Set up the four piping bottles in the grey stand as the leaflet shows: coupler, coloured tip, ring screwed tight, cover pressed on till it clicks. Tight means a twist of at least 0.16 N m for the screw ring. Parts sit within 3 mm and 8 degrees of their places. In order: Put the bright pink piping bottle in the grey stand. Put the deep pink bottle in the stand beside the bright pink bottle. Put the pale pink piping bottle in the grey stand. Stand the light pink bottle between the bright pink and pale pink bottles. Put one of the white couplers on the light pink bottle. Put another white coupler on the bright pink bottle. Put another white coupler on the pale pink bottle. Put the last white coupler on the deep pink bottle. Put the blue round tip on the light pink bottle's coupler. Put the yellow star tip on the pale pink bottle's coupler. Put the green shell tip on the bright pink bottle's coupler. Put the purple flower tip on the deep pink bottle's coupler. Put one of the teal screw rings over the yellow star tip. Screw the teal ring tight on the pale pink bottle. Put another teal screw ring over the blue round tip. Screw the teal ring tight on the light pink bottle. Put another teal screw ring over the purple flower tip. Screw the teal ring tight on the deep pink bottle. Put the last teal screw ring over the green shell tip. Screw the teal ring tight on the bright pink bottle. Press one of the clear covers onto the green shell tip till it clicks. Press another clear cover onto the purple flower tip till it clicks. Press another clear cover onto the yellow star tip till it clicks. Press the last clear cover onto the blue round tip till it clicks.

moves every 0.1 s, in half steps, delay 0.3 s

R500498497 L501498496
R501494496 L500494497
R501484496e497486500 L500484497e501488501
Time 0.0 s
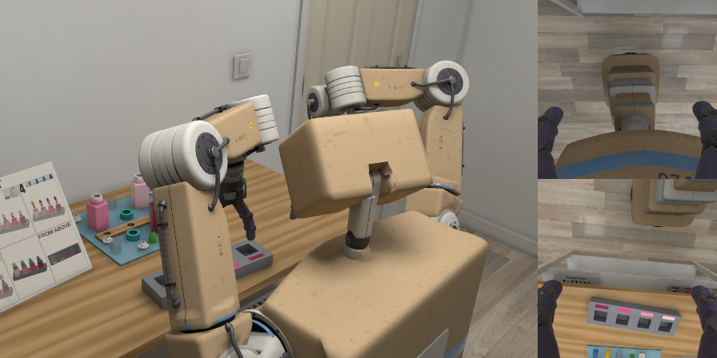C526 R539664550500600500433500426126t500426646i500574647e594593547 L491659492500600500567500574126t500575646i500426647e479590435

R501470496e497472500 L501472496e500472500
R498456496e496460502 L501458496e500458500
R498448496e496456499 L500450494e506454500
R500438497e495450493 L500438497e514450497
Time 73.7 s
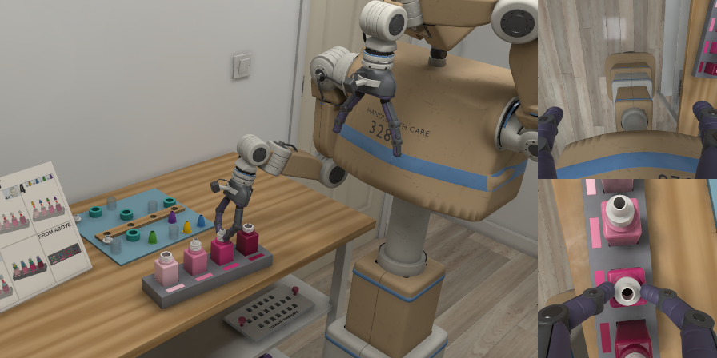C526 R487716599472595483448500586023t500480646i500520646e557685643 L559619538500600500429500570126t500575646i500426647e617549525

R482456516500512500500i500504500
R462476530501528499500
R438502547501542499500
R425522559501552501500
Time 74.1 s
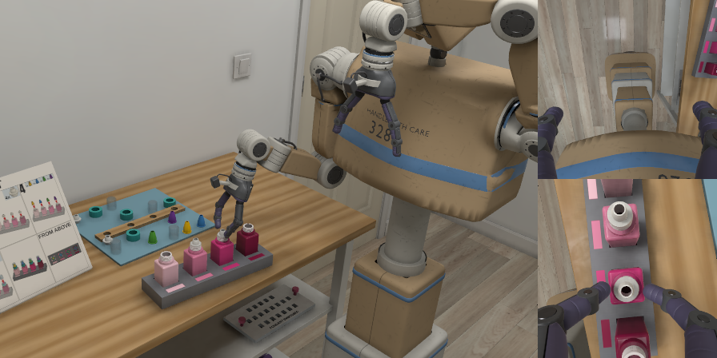C526 R487711600472595483448500586034t500474646i500525647e555685642 L559619538500600500429500570126t500575646i500426647e617549526

R417532565501556501500
R418534566501556501500
R417534565500556503500
R417534565500556503500
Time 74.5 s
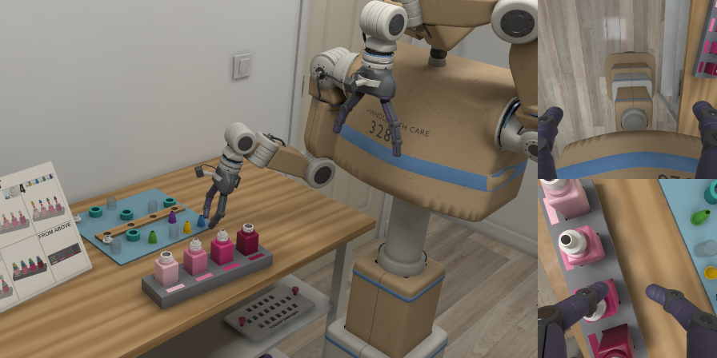C526 R475711608470595491472500596037t500473646i500526647e547685643 L559619538500600500429500570126t500575646i500426647e617549525

R417532565500556503500
R415534566501556501500
R419534564501556501500
R419532564500556503500
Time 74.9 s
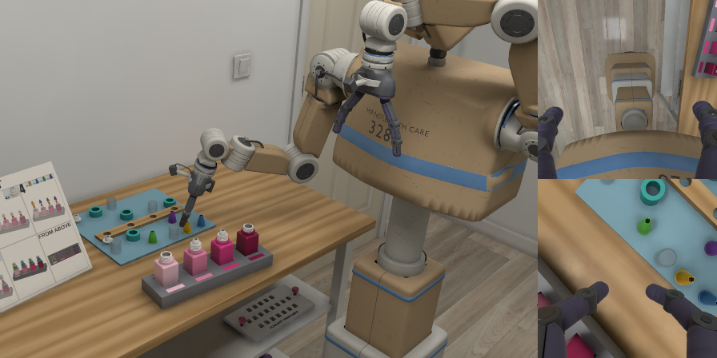C526 R458718622469595504512500599037t500473646i500526647e536683646 L559619538500600500429500570126t500575646i500426647e617549525

R423530560502550504500
R433526553503544503500
R452518540501534501500
R470510527500524503500
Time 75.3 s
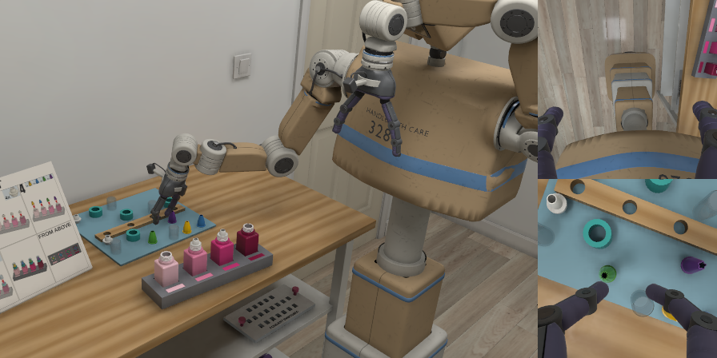C526 R440726636473595516549500587037t500473646i500526647e521678644 L559619538500600500429500570126t500575646i500426647e617549525

R485504513
hold
R503496500501500501500
hold
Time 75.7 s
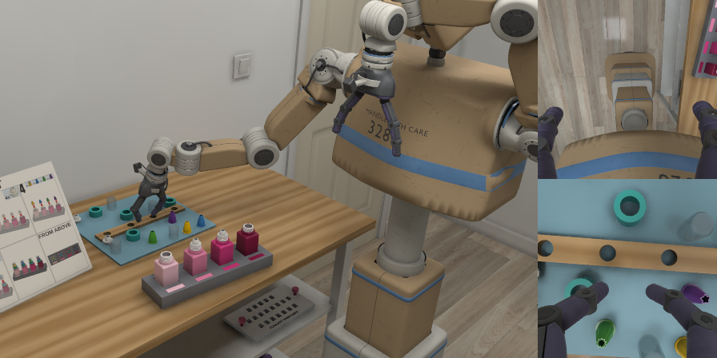C526 R429731644478595522570499572037t500473646i500526647e509671641 L559619538500600500429500570126t500575646i500426647e617549525

hold
B501500500
B506500500
B514500500
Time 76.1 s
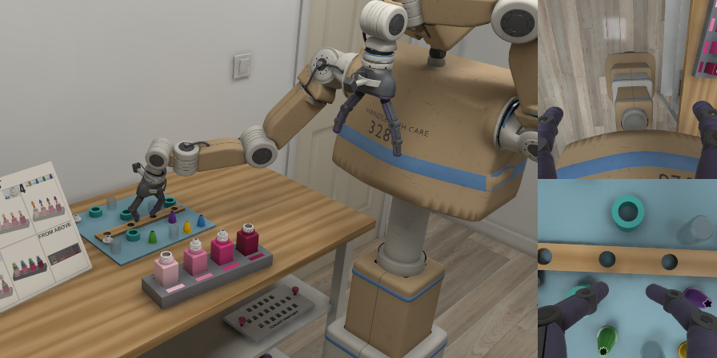C526 R428732645478595523571499571037t500473646i500526647e508670640 L559619538500600500429500570126t500575646i500426647e617549525

B523500500
R500496497 B531500499
B537500499
B540500499
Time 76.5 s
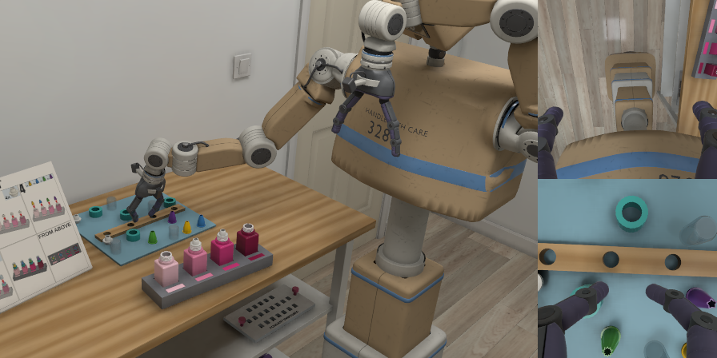C526 R427732644477595523571500571037t500473646i500526647e506670638 L558619537500600500429500570126t500575646i500426647e615549523

B540500500
B535500500
B528500500
B520500500
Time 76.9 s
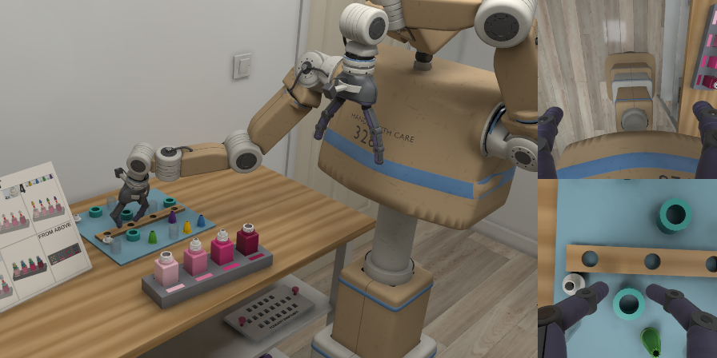C526 R416732633478595523571499571037t500473646i500526647e496670628 L547619526500600500429500571126t500575646i500426647e605549513

hold
hold
hold
hold
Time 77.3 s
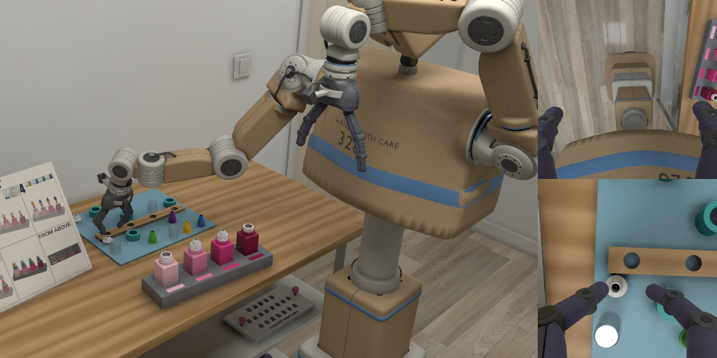C526 R408732625478595523571499571037t500473646i500526647e489671621 L538619518500600500429500571126t500575646i500426647e597549505

hold
hold
hold
hold
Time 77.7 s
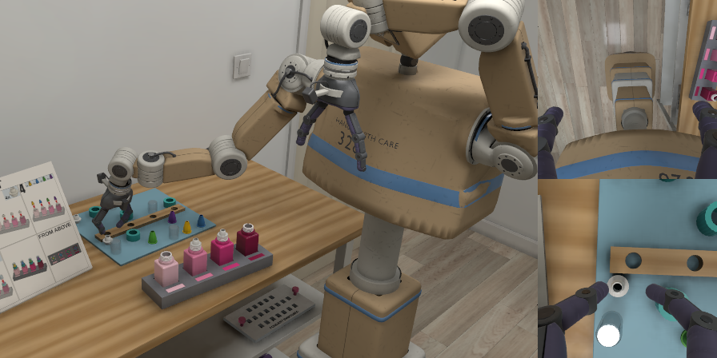C526 R408731625477595523571500571037t500473646i500526647e488671620 L539619518500600500429500571126t500575646i500426647e597549504

hold
R498514493
R492532488
R494540489
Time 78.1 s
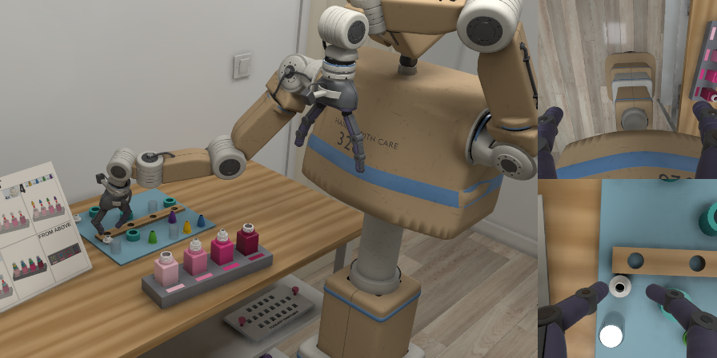C526 R408732625478595523571499571037t500473646i500526647e488670620 L538619518500600500429500571126t500575646i500426647e597549504

R501534496499500501500
R506518500
hold
R504496501
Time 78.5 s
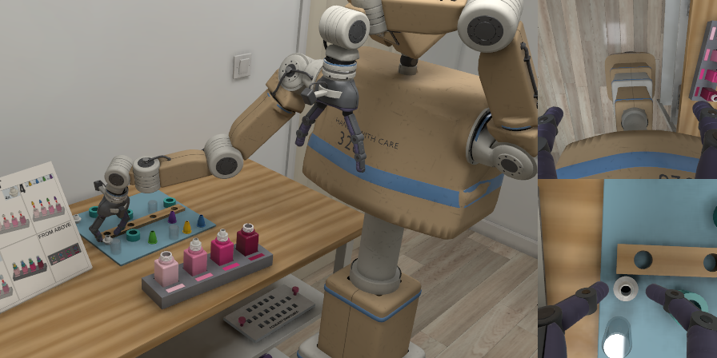C526 R406738623478595524571499570037t500473646i500526647e485668617 L538619518500600500429500571126t500575646i500426647e597549504

hold
Rt500506500i500495500
hold
R501496501i500495500
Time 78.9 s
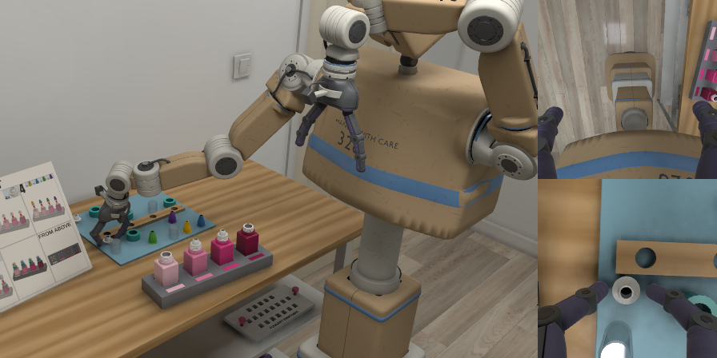C526 R406740623477595523571500571037t500473646i500526647e485669616 L538619518500600500429500571126t500575646i500426647e597549504

Rt500506500i500495500
Rt500505500i500495500
Rt500501500i500499500
Rt500505498i500492497
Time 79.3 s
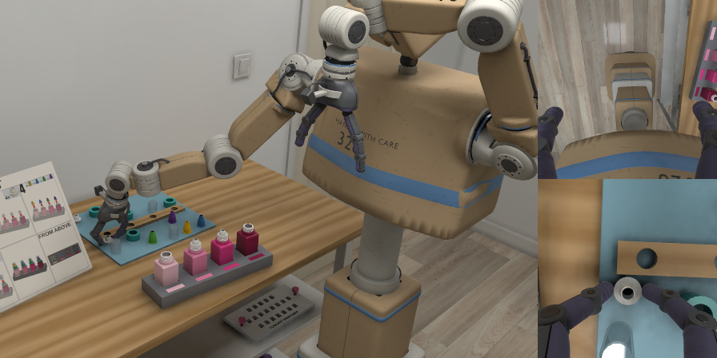C526 R406740623477595523571500571027t500478646i500522647e485668616 L538619518500600500429500571126t500575646i500426647e597549504

Rt500510496i500484494
Rt500514494i500480492
R504492498t500511495i500484494
R504488498t500507498i500489497
R503482500t500505499i500491498
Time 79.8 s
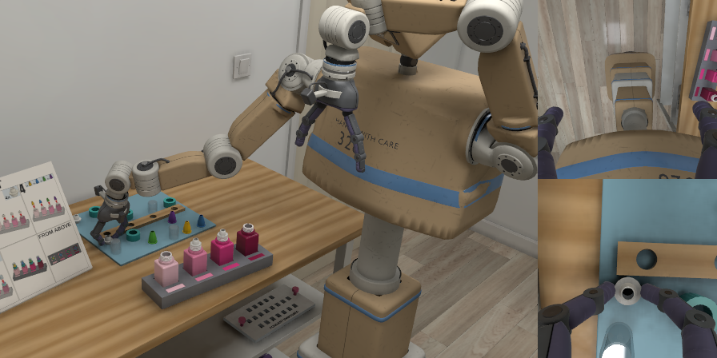C526 R406740623477595523571500571023t500481646i500520646e485668616 L538619518500600500429500571126t500575646i500426647e597549504

R504474501
R506458500
R511446491501498501500t500507498i500491497
R534444472501480501500i500490497
